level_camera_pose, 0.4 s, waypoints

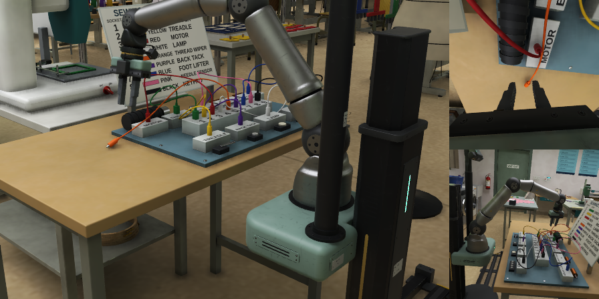R -275 426 1556, -13 97 -21, 87 1 -49, 31. Base. Camera 539, 0 34 94, 100 -1 0
R431606639487597479587501451031 B500500500

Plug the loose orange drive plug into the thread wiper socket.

R424628623463589472561500421031
